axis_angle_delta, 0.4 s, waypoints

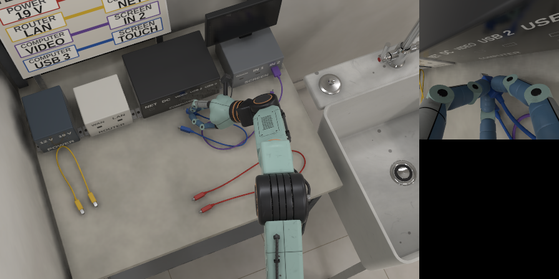R 650 -135 51, 59 53 -61, -45 -40 -80, 5, tips 0 -7 145, 11 5 147, -11 4 147. Base. Camera 83 145 1454, 31 -18 -93, -48 -88 1

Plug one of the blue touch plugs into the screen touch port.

position: -0.3 0.0 1.7; gripper: 0.0; thumb: 0.0 0.8 -0.4; index: -1.6 -0.6 -0.9; middle: 1.6 -0.6 -0.9
